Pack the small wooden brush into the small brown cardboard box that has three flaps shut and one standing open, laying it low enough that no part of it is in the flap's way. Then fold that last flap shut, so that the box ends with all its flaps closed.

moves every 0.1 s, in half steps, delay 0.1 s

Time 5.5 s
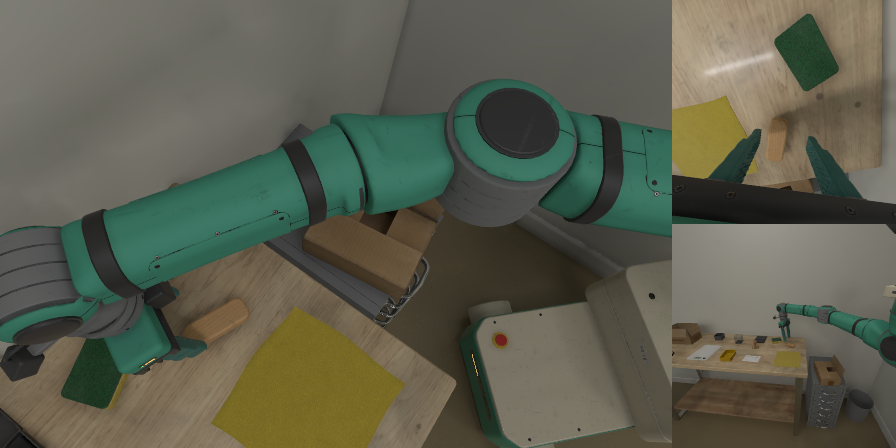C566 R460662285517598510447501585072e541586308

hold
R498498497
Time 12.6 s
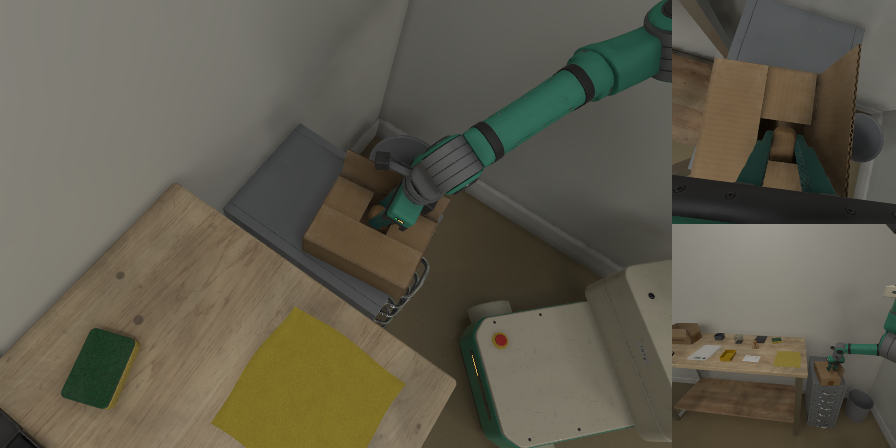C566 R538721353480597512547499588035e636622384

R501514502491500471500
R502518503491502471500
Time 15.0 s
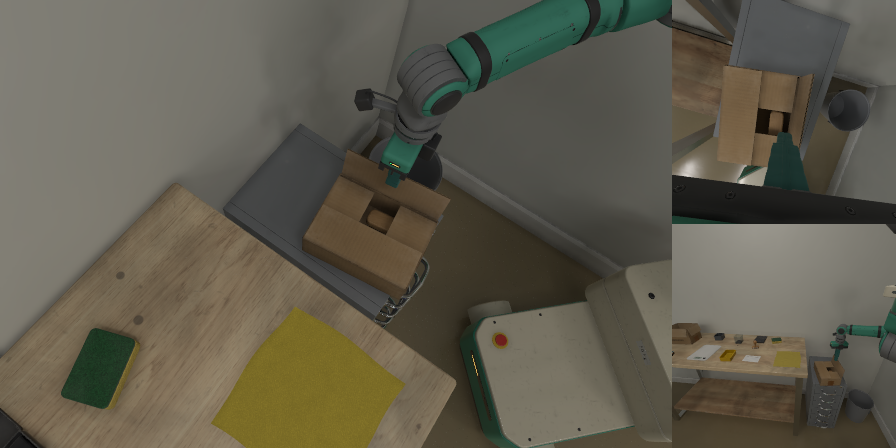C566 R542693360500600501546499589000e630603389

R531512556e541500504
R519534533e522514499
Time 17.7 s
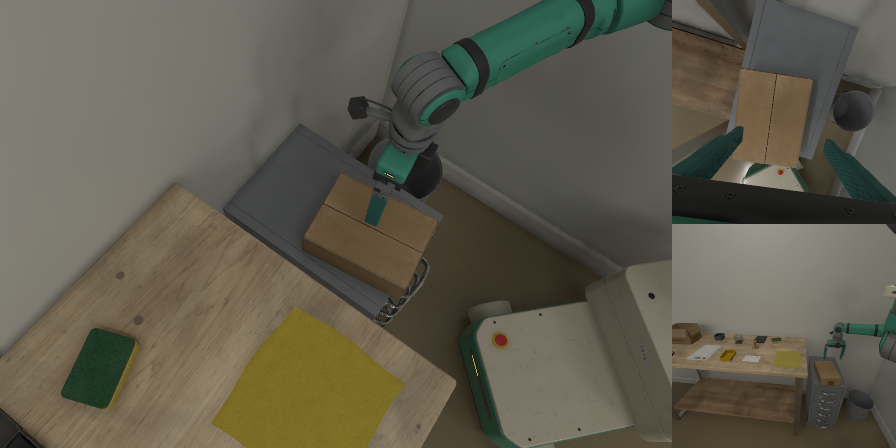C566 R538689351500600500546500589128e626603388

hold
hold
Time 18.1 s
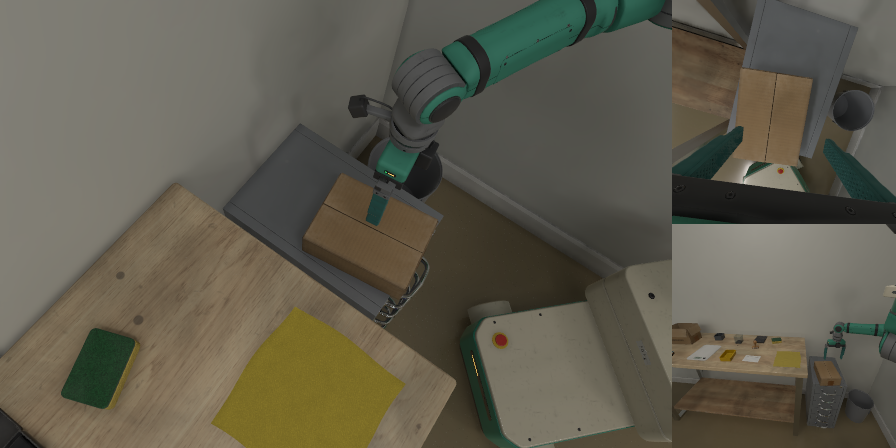C566 R538689351500600500546500589128e626602388

hold
hold
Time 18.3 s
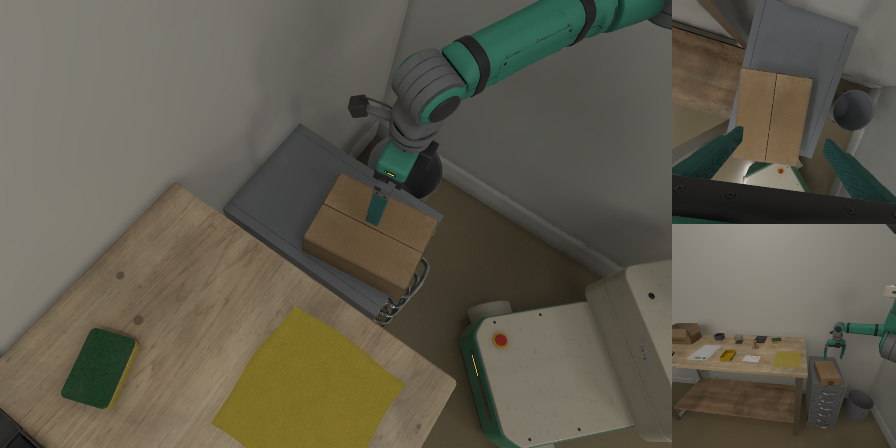C566 R538689351500600500546500589128e626602388

hold
hold
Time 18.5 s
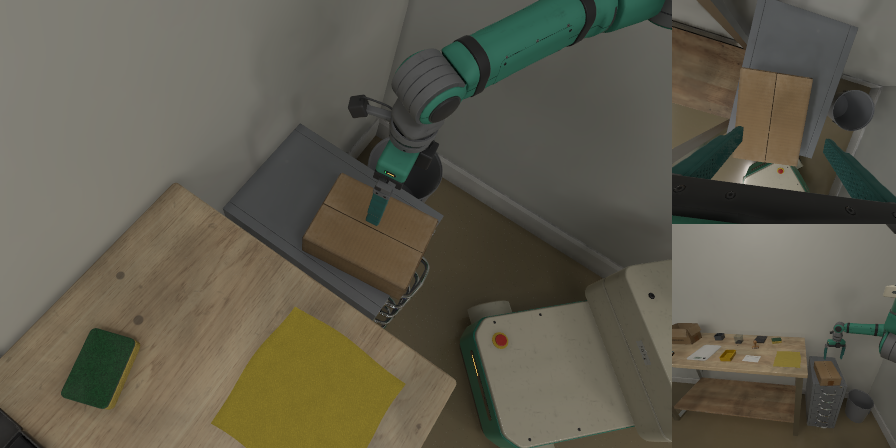C566 R538689351500600500546500589128e626602388

done
